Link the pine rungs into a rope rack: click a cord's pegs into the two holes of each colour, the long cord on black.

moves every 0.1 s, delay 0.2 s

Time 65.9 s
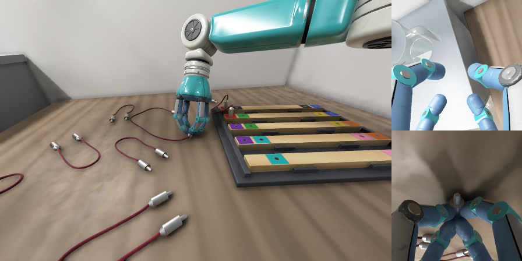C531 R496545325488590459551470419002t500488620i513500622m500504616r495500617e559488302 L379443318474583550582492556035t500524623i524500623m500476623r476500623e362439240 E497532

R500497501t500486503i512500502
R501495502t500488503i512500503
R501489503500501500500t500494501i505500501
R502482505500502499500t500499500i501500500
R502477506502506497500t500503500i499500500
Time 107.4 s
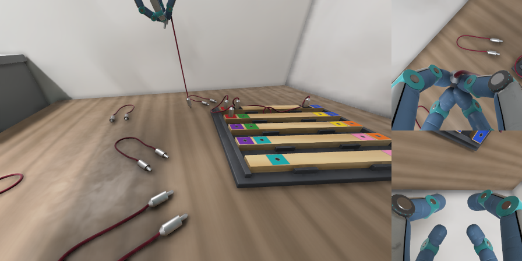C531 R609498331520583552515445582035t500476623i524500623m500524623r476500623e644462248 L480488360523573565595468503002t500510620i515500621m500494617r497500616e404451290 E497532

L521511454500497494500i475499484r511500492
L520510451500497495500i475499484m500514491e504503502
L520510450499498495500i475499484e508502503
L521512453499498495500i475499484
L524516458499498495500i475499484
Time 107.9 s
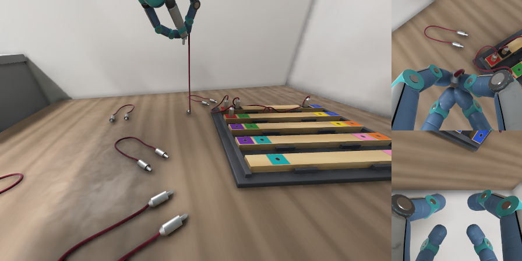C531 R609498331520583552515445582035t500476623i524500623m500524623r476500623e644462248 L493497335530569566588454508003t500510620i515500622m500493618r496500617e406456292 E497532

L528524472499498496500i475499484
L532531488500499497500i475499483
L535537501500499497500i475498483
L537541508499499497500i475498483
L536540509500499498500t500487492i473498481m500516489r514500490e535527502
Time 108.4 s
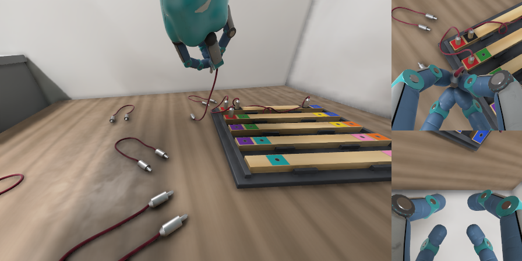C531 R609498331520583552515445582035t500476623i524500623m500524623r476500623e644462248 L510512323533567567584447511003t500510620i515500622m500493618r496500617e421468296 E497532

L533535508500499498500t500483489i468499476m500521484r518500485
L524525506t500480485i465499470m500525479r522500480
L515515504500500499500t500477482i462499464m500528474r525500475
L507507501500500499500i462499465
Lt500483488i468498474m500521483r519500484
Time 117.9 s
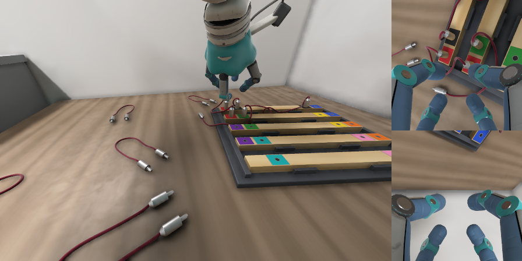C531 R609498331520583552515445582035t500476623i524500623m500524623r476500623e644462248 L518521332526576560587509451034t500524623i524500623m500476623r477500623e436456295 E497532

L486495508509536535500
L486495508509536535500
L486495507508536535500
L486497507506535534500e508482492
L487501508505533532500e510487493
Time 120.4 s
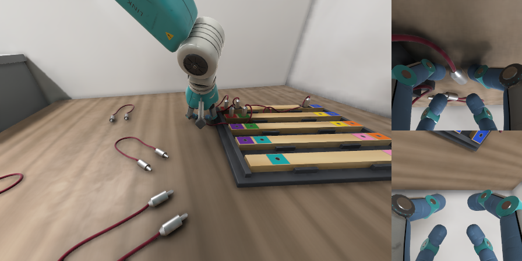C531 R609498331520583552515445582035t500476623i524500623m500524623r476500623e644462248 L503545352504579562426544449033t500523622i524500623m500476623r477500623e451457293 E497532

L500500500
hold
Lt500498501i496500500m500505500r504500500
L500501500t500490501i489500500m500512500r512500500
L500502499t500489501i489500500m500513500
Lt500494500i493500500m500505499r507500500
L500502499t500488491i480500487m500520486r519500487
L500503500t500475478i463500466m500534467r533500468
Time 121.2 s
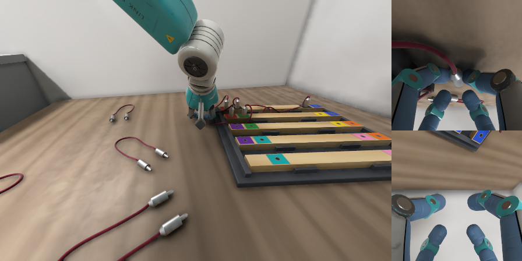C531 R609498331520583552515445582035t500476623i524500623m500524623r476500623e644462248 L503546352504579562426544449014t500514624i517500624m500486624r486500623e451458293 E497532

L500503500t500468468i457500450m500537455r536500455
L500502499t500470471i459500454m500532463r532500462
Lt500472474m500531466r531500465
Li460500455
L500503498
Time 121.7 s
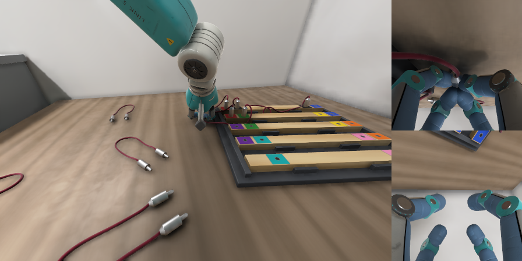C531 R609498331520583552515445582035t500476623i524500623m500524623r476500623e644462248 L503546353504578562426544449001t500511620i514500621m500496616r495500616e451458294 E497532

hold
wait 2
L500497499500499499500
L500490498500497497500
L501477499500494494500t500474477i461500459m500529470r529500469
L501467497500490491500t500478482i465500468m500525477r525500477
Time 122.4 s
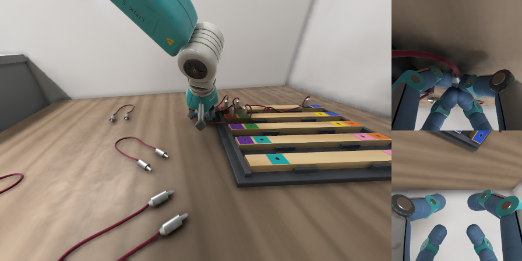C531 R609498331520583552515445582035t500476623i524500623m500524623r476500623e644462248 L503546352504578562427545448001t500511620i514500621m500496616r495500616e451457293 E497532

L504465493500484486500t500480485i468500473m500522482r522500481
L507467489500478481500
L509471484500472475500
L512474480500468471500
L513477477500466468500
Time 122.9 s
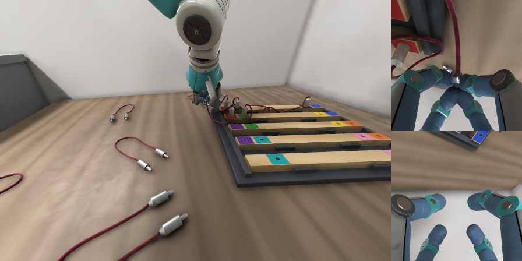C531 R609498331520583552515445582035t500476623i524500623m500524623r476500623e644462248 L505531350506577563453558433001t500511620i514500621m500496616r495500616e447449293 E497532

L514478476499466467500
L514481476499466466500t500477482i464500467m500526476r526500476
L515485476498466466500t500474478i461500461m500529471r529500470
L516490474498467465500t500472474i459500455m500531466r531500465
L517493472498467465500
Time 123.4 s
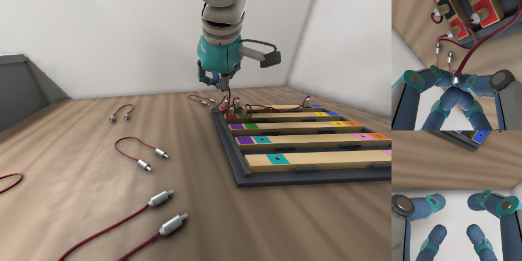C531 R609498331520583552515445582035t500476623i524500623m500524623r476500623e644462248 L513518337510572568545558432001t500511620i514500621m500496616r495500616e444447293 E497532

L517497471497467464500
L517499471497468464500e511521502
L518499471496469464500e513522501
L517500472496471465500
L514507476496473467500
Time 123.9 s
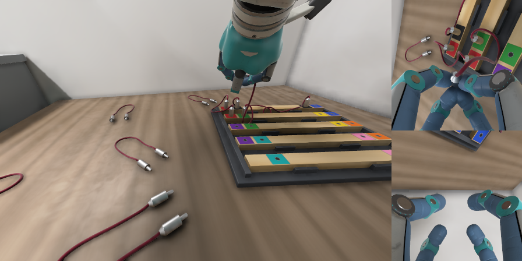C531 R609498331520583552515445582035t500476623i524500623m500524623r476500623e644462248 L521516323514568572595511472001t500511620i514500621m500496616r495500616e447455294 E497532

L512514481496475469500
L508521487497479474500t500474477i461500459m500529469r529500469
L504525492498484480500t500478482i465500468m500525477r525500477
L501521497498490486500t500480485i468500473m500522482r522500481
L500514499499494492500
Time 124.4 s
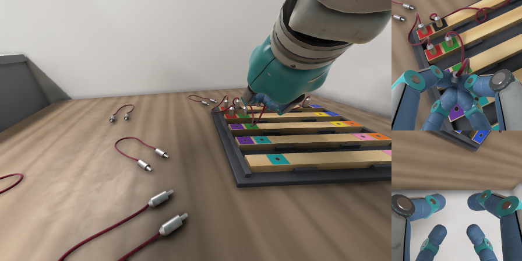C531 R609498331520583552515445582035t500476623i524500623m500524623r476500623e644462248 L529524312517564575585451522001t500511620i514500621m500496616r495500616e453475293 E497532

L500507499500497497500
hold
hold
hold
hold
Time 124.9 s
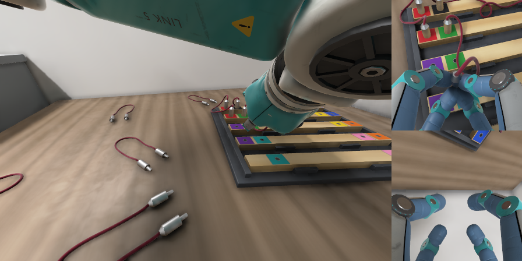C531 R609498331520583552515445582035t500476623i524500623m500524623r476500623e644462248 L529529311518563576577443529001t500511620i514500621m500496616r495500617e453480293 E497532

L503495500502507500500
L506491500503513501500
L507489500503515501500
L508490499503515501500
L505493499502509501500
L501497499501503500500
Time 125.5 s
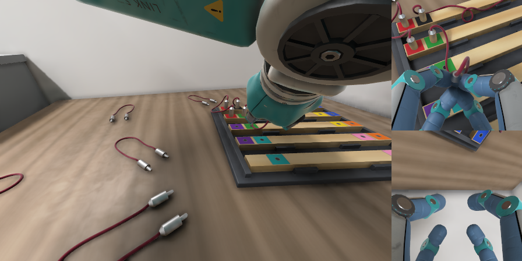C531 R609498331520583552515445582035t500476623i524500623m500524623r476500623e644462248 L533526311533560573582443510001t500511620i514500621m500496616r495500617e449476294 E497532

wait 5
L500499500
hold
hold
hold
L504499502500501500500
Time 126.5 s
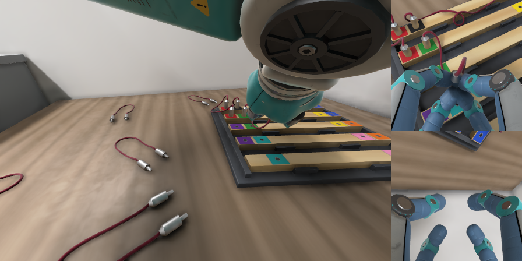C531 R609498331520583552515445582035t500476623i524500623m500524623r476500623e644462248 L533525311534559573582443507001t500511620i514500621m500496616r495500617e449475295 E497532

L508500506500503500500
L513501511501505500500
L516503514501506500500
L514506514500505500500
L510510513500504500500
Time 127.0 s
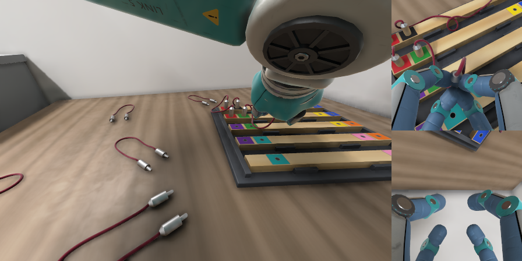C531 R609498331520583552515445582035t500476623i524500623m500524623r476500623e644462248 L537526315538559571582443502001t500511620i514500621m500496616r495500617e449475294 E497532

L501512511
L493513509500499499500
L484510507500495499500
L480505505500493500500
L482502503500494500500
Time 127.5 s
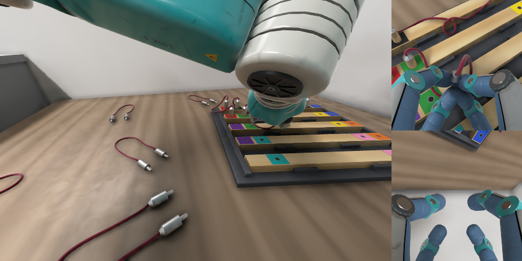C531 R609498331520583552515445582035t500476623i524500623m500524623r476500623e644462248 L537533322540558571582443501001t500511620i514500621m500496616r495500617e448480294 E497532

L487501502500496500500
hold
hold
L500498499
hold
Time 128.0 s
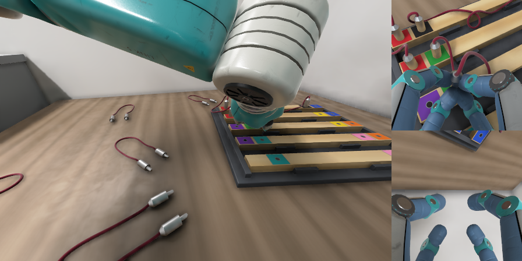C531 R609498331520583552515445582035t500476623i524500623m500524623r476500623e644462248 L532534323535559573582443507001t500511620i514500621m500496616r495500617e445481295 E497532

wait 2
L500503500e503501499
L500507500500499500500e503502499
L500507499
L501504499
L505501500
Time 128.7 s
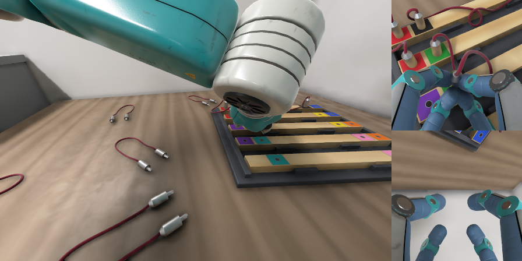C531 R609498331520583552515445582035t500476623i524500623m500524623r476500623e644462248 L531537323534559573582443507001t500511620i514500621m500496616r495500617e446481295 E497532

L508500501
L509499502
L508498502
L505498501
hold
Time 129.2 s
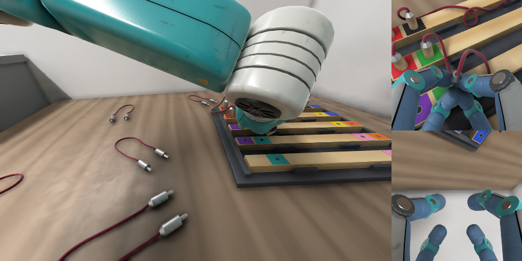C531 R609498331520583552515445582035t500476623i524500623m500524623r476500623e644462248 L535538324534559573582443507001t500511620i514500621m500496616r495500617e448482294 E497532

L496498498
L491497497
L489497497
L491497497
L495497498
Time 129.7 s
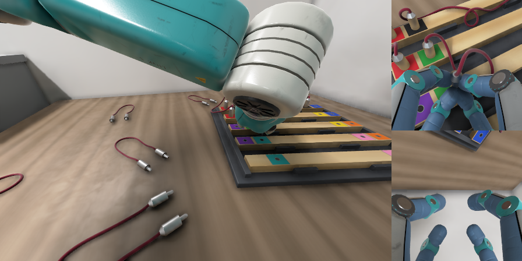C531 R609498331520583552515445582035t500476623i524500623m500524623r476500623e644462248 L533537324534559573582443507001t500511620i514500621m500496616r495500617e447482294 E497532

hold
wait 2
L501500499
L501501498
L500503498
L500505499
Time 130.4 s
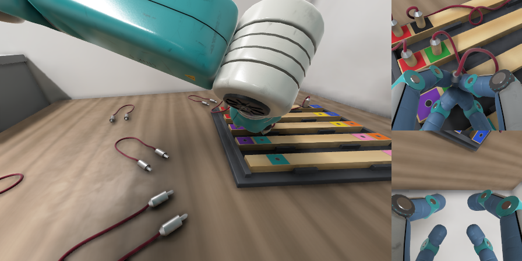C531 R609498331520583552515445582035t500476623i524500623m500524623r476500623e644462248 L531537323534559573582443507001t500511620i514500621m500496616r495500617e446482294 E497532

L500505500
L500504499
L500504499t500477481i464501467m500526476r526500475
Lt500474478i461500461m500529471r529500470
Lt500472474i459500455m500531465r531500465
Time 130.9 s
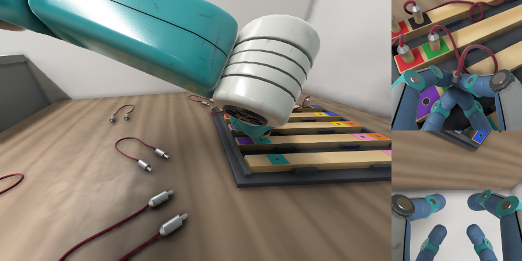C531 R609498331520583552515445582035t500476623i524500623m500524623r476500623e644462248 L532539323534558574582443507001t500511620i514500621m500496616r495500617e446483294 E497532

hold
hold
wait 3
L500500500496500502500
L500499500493500504500
L500499500491500504500
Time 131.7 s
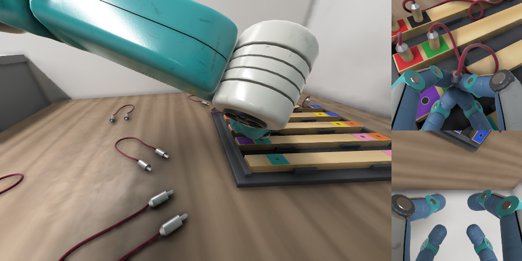C531 R609498331520583552515445582035t500476623i524500623m500524623r476500623e644462248 L532539323534559573582443508001t500511620i514500621m500496616r495500616e446484294 E497532

L500499499491500504500
hold
hold
hold
hold
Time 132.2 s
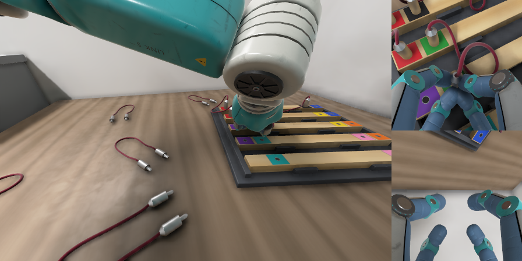C531 R609498331520583552515445582035t500476623i524500623m500524623r476500623e644462248 L532539323531569566585449514001t500511620i514500621m500496616r495500616e447481294 E497532

hold
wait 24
L499504498
L499507498
L499510498
L499511499
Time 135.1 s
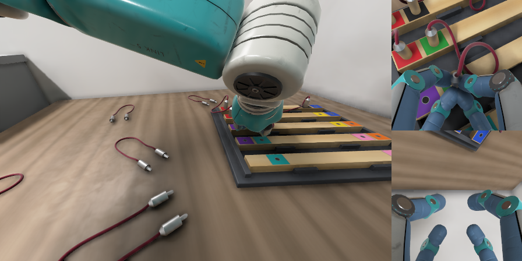C531 R609498331520583552515445582035t500476623i524500623m500524623r476500623e644462248 L532540323531568566585449513001t500511619i514500621m500496616r495500616e447481294 E497532

L500509499
L499509499
hold
L500508499
L500504499
L499500499
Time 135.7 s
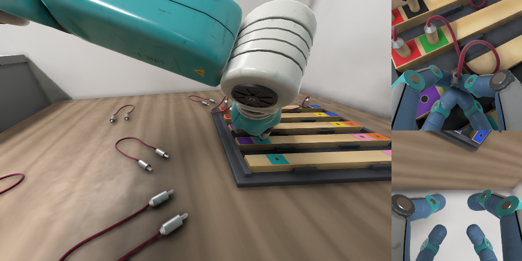C531 R609498331520583552515444582035t500476623i524500623m500524623r476500623e644462248 L532541324531568567584448513001t500511619i514500621m500496616r495500616e447482295 E497532

L499499499
hold
hold
L500498499t500484489i474500482m500519485r519500485
Lt500500501i499500500m500501500r501500500
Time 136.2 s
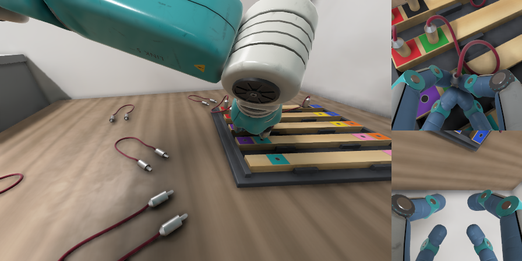C531 R609498331520583552515445582035t500476623i524500623m500524623r476500623e644462248 L531541323531569566585449514001t500511619i514500621m500496616r495500616e447482294 E497532

L500497499t500502500i501500500m500499500r499500500
L500497499t500503500i502500500m500498500r498500500
L500496500t500503499i502500499m500498499r498500499
L500496499t500506501i504500500m500492502r493500501
L499495497t500509502i506500500m500489504r490500503e499494501
